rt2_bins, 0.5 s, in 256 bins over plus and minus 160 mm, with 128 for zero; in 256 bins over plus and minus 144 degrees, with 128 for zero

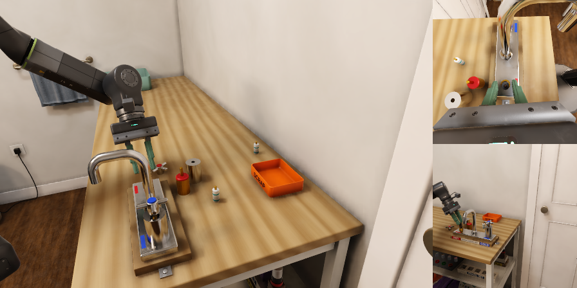R 427 -351 915, -28 -42 -87, -83 56 -1, 30. Camera 22 -834 1262, 76 49 -44, 52 -85 -5

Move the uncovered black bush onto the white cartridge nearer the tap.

0 128 128 123 128 128 128 226
